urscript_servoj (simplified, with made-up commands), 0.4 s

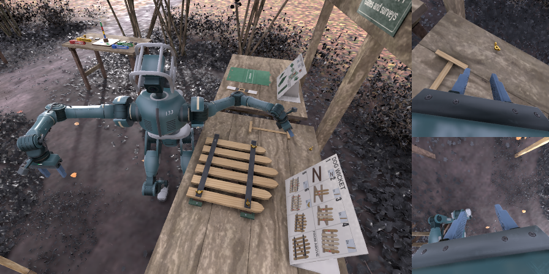R joints 127 73 -114 92 -79 101 19, 427 -448 141, 0 0 -100, -1 -100 0, 64. L joints 99 132 -83 97 -125 81 55, 78 789 110, -2 61 -79, 100 4 0, 46. Torso joints 257. Base. Camera 1003 230 922, -73 3 -68, 2 100 2
right: servoj([2.2091, 1.2733, -1.9910, 1.6108, -1.3850, 1.7621, 0.3266])
right: rq_move(106)
left: servoj([1.7204, 2.3056, -1.4560, 1.6877, -2.1840, 1.4187, 0.9543])
left: rq_move(148)
set_torso([0.257])
set_base([0.000, 0.000, 0.0000])

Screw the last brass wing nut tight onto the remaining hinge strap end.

right: servoj([2.2095, 1.2732, -1.9907, 1.6107, -1.3849, 1.7632, 0.3268])
left: servoj([1.7130, 2.0630, -1.4566, 1.2464, -2.1736, 1.2925, 0.7824])
